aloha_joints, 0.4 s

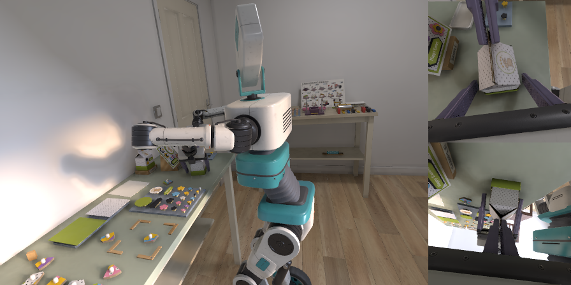R joints 84 48 -87 86 -40 75 -82, 441 -91 971, -31 76 -57, -93 -37 0, 6. L joints 99 28 -113 116 -108 38 29, 420 -45 875, 21 -53 -82, -93 -37 0, 106. Torso joints 330. Base. Camera -250 949 1377, 46 -84 -29, -89 -45 -12
[1.729, 0.494, -1.970, 2.032, -1.888, 0.660, 0.512, 0.83, 1.459, 0.833, -1.518, 1.503, -0.695, 1.316, -1.429, 0.04, 0.330, 0.000, 0.000, 0.000]

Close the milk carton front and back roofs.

[1.887, 0.673, -1.934, 2.174, -1.681, 0.720, 0.389, 0.83, 1.459, 0.832, -1.517, 1.500, -0.694, 1.317, -1.429, 0.06, 0.330, 0.000, 0.000, 0.000]
